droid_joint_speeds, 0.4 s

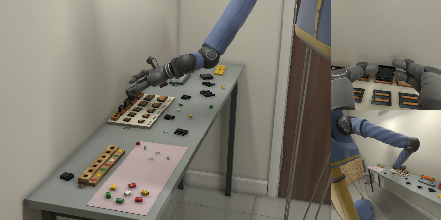R joints 10 73 -65 105 38 -44 155, 659 -645 77, 81 -35 -47, -32 -94 15, 34, tips 0 -29 160, 15 23 158, -15 32 161. Torso joints 882. Base. Camera 648 1337 722, -6 -93 -35, -100 6 1

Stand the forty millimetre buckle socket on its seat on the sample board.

[0.02, 0.01, 0.03, -0.02, -0.17, -0.01, 0.13, 0.87, 0.000, 0.000, 0.000, 0.000, 0.000, 0.000, 0.000, 0.000, 0.000, 0.000, 0.000, 0.000, 0.000]
